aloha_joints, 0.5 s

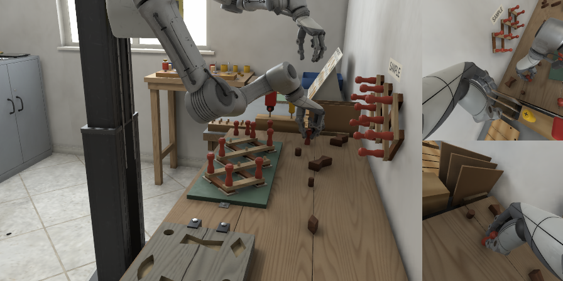R joints 27 10 -60 90 -2 -71 57, 563 61 868, 0 0 -100, 97 26 0, 5, tips 17 40 134, 26 60 135, 7 61 135, -11 44 67. L joints 39 73 -47 129 64 -54 19, 562 249 1108, 0 0 -100, -71 71 0, 46, tips 13 -20 134, 26 -82 135, 6 -81 135, -11 -43 71. Torso joints 894. Camera 413 -1218 1275, -14 94 -33, 99 14 0
[0.677, 1.267, -0.819, 2.243, 1.121, -0.937, 0.339, 0.44, 0.013, -0.020, 0.134, 0.026, -0.082, 0.135, 0.006, -0.081, 0.135, -0.011, -0.043, 0.071, 0.478, 0.167, -1.055, 1.569, -0.038, -1.242, 0.990, 0.05, 0.017, 0.040, 0.134, 0.026, 0.060, 0.135, 0.007, 0.061, 0.135, -0.011, 0.044, 0.067, 0.894]

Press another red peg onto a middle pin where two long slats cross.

[0.676, 1.267, -0.819, 2.245, 1.120, -0.937, 0.340, 0.44, 0.013, -0.020, 0.134, 0.026, -0.082, 0.135, 0.006, -0.081, 0.135, -0.011, -0.044, 0.071, 0.463, 0.201, -1.031, 1.745, -0.057, -1.413, 1.015, 0.00, 0.017, 0.045, 0.132, 0.025, 0.057, 0.134, 0.007, 0.058, 0.134, -0.011, 0.045, 0.062, 0.894]
